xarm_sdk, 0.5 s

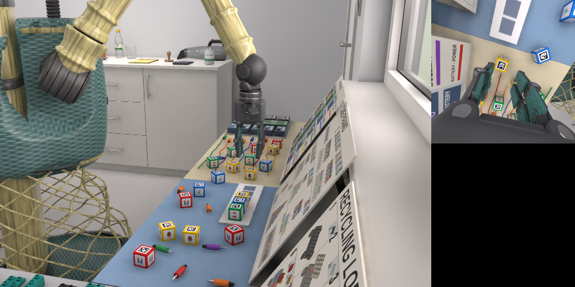R 564 -486 783, 0 -1 -100, -84 54 0, 44. Base. Camera 111 -1584 1168, 29 91 -29, 95 -30 0
arm.set_servo_cartesian([563.5, -485.7, 783.2, -179.9, -0.5, -122.5])
arm.set_gripper_position(335)
base.move(0.0, 0.0, 0.0)

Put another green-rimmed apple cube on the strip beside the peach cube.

arm.set_servo_cartesian([612.8, -383.7, 770.9, -180.0, 0.0, -123.1])
base.move(0.1, 0.0, 0.0)
